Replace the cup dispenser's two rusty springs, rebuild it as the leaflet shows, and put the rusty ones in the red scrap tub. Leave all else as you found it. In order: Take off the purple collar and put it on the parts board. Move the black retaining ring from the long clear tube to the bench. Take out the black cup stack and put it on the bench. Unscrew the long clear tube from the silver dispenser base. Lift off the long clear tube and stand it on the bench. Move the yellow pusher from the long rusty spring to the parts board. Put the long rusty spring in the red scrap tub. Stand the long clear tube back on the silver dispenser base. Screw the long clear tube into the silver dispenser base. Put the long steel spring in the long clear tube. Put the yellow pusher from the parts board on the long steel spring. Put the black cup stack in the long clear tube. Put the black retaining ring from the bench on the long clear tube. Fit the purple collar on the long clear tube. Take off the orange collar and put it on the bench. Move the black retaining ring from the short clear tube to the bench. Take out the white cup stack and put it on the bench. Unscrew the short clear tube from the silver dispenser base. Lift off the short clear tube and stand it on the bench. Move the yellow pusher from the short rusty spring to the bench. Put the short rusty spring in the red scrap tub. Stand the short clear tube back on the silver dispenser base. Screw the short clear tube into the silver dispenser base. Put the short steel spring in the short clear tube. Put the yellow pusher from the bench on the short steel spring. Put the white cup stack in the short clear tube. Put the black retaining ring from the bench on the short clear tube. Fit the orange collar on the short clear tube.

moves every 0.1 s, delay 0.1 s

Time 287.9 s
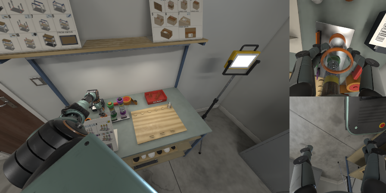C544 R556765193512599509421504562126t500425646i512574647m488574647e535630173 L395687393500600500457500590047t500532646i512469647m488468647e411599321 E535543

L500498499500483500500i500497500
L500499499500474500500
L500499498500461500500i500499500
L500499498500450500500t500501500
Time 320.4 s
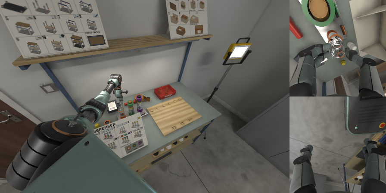C544 R556765193512599509421504562126t500425646i512574647m488574647e535630173 L443661396500597477499477403033t500525645i512475646m488475647e431600330 E535543

L499499499505500500500
L499499495510500500500
L499500492511500500500
L500500492510500500500
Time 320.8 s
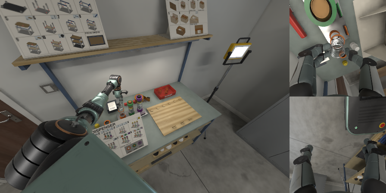C544 R556765193512599509421504562126t500425646i512574647m488574647e535630173 L442661396500599486499486401033t500525645i512475646m488475647e427602327 E535543

L501501492509500500500
L501501492507500500500
L501500494504500499500
hold
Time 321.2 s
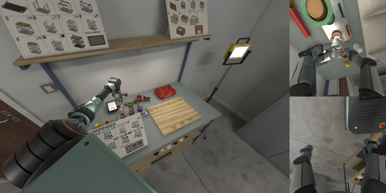C544 R556765193512599509421504562126t500425646i512574647m488574647e535630173 L442662393500600498499498400033t500525645i512475646m488475647e417605320 E535543

hold
hold
L500504499
L500510499
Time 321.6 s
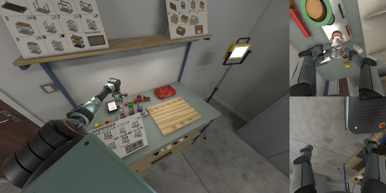C544 R556765193512599509421504562126t500425646i512574647m488574647e535630173 L443662393501600498499498400033t500525645i512475646m488475647e415605319 E535543

L501516498
L501518498
L500516498
L500510499
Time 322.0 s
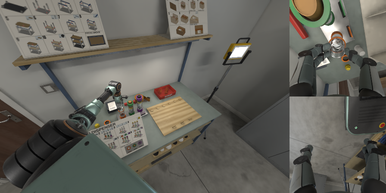C544 R556765193512599509421504562126t500425646i512574647m488574647e535630173 L442669393501600498499498400033t500525645i512475646m488475647e418607319 E535543

L501504499
hold
hold
hold
L499499498500501500500t500493498i500506499m500506498
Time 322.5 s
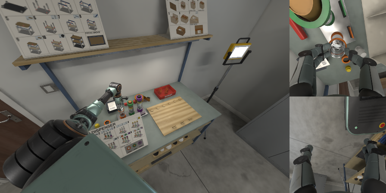C544 R556765193512599509421504562126t500425646i512574647m488574647e535630173 L443671393501600498499498400033t500525645i512475646m488475647e419608318 E535543

L499499499500502500500t500499500i500501500m500501500
L500498499500503500500t500501500i500498500m500498500
L501497499t500502500i500497500m500497500
L500491498500502500500t500503500i500496500m500496500
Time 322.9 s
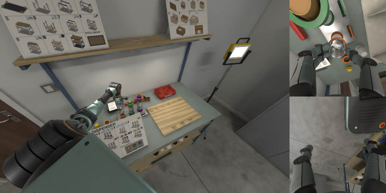C544 R556765193512599509421504562126t500425646i512574647m488574647e535630173 L443671393501600498496498400036t500527645i512473647m488473647e419608318 E535543

L496483496t500508500i500493500m500492500
L483481491501500500500t500516500i500485500m500485500
L470485485501499500500t500522500i500479500m500479500
L458496480
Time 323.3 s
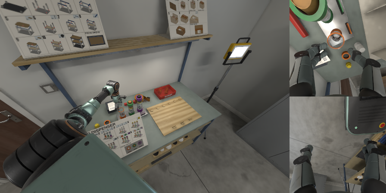C544 R556765193511599509421504562126t500425646i512574647m488574647e535630173 L437666391500600499495499400059t500538646i512462647m488462647e413605317 E535543

L452508478500499500500
L450519478500498500500
L452525479501498500500
L454528481
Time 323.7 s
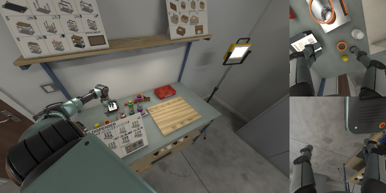C544 R556765193512599509421504562126t500425646i512574647m488574647e536630173 L418671383500600499497499400085t500551645i512449647m488449647e395592312 E535543

L456530482500499500500
L455533482500499500500
L457533482
L460530483
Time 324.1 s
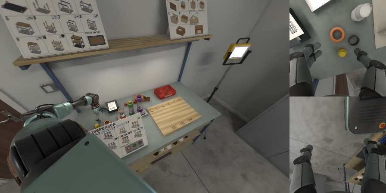C544 R556765193512599509421504562126t500425646i512574647m488574647e535630173 L398684376500600500499500400085t500552645i512449647m488449647e389588307 E535543

R500500499 L464526485
L474517489501499501500
L483510492
L492503496
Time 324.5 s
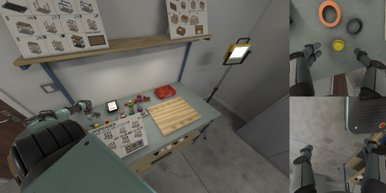C544 R556765193512599509421504562126t500425646i512574647m488574647e536630173 L385694371500600500499500400085t500552645i512449647m488449647e390593304 E535543

L498500498500500500500
hold
hold
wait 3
L502499500
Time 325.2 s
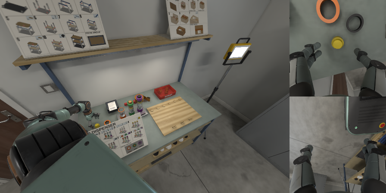C544 R556765193512599509421504562126t500425646i512574647m488574647e536630173 L384695370500600500499500400085t500552645i512449647m488449647e390593303 E535543

hold
hold
hold
L500510498t500489500i500508500m500508500
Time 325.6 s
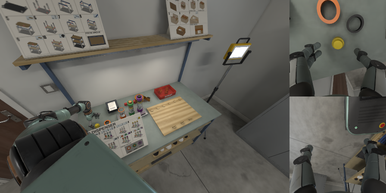C544 R556765193512599509421504562126t500425646i512574647m488574647e535630173 L384695370500600500499500400085t500552645i512449647m488449647e391593303 E535543

L500521498t500486500i500512500m500512500
L502526498i500512500m500512500
L502523499i500512500m500512500
L501515499t500495500i500512500m500512500
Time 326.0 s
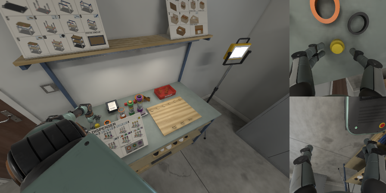C544 R556765193512599509421504562126t500425646i512574647m488574647e536630173 L384704370500600500499500400061t500539645i512460647m488461647e396601304 E535543

L501508499t500489500i500512500m500512500
Lt500488500i500512500m500512500
L501500499t500488500i500512500m500512500
Lt500495500i500506500m500506500
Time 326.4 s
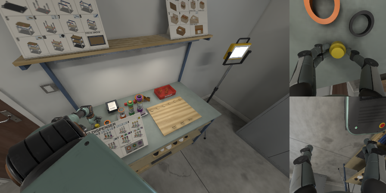C544 R556765193512599509421504562126t500425646i512574647m488574647e535630173 L384707370500600500499500400038t500529646i512474647m488474647e401604305 E535543

Lt500497499i500502499m500502499
Lt500491497i500505498m500506498
Lt500486495i500509496m500510496
L500498499t500486496i500510497
L500491500t500486496i500511497m500511497
L502482500499500500500
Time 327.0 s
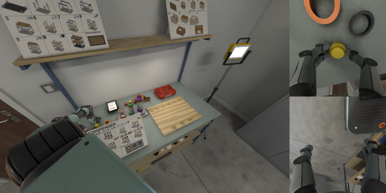C544 R556765193512599509421504562126t500425646i512574647m488574647e535630173 L384707370500600500499500400035t500527645i512475646m488475647e401604305 E535543

L509471503497500500500
L517462506496500500500
L526457510495500500500
L533457513495500500500
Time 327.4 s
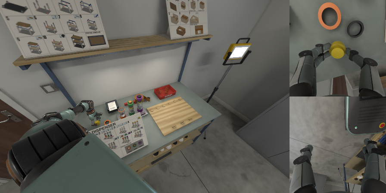C544 R556765193512599509421504562126t500425646i512574647m488574647e536630173 L389694372500600496499496400035t500527645i512475646m488475647e394597305 E535543

L537459516495500500500
L540460516496500500500
L543463517496500499500
L544466517496500499500
